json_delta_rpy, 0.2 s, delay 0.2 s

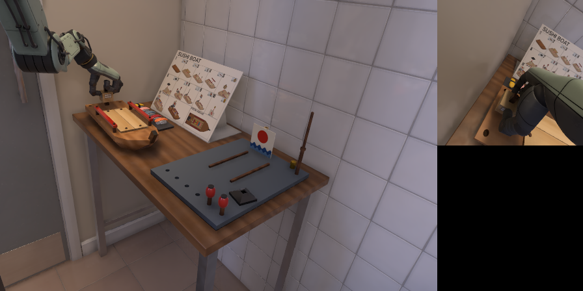R 285 638 933, -4 13 -99, 96 28 0, 24, tips 22 27 129, 23 85 130, 8 54 76, -14 52 68. Base. Camera 230 -644 1372, 38 80 -46, 92 -37 10

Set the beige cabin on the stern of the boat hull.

{"arm": {"position": {"x": 0.9, "y": 0.0, "z": -3.7}, "grip": 0.07}}
